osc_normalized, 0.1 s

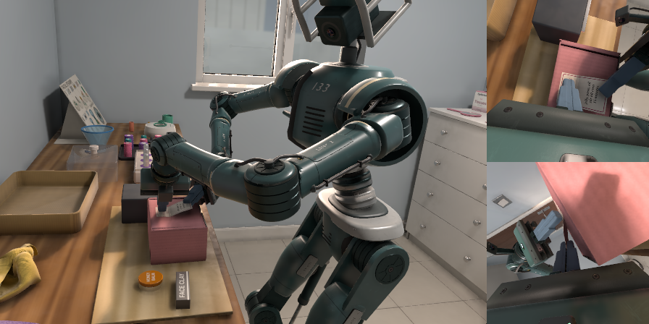R 407 -24 119, 55 82 -18, -31 -1 -95, 0. L 474 -14 114, 3 -51 -86, -100 0 -3, 0. Base. Camera 534 935 545, -25 -92 -31, -97 24 7

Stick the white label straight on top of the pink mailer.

[0.000, 0.000, 0.000, 0.000, 0.000, 0.000, 0.74, 0.000, 0.000, 0.000, 0.000, 0.000, 0.000, 0.99, 0.000, 0.000, 0.000]
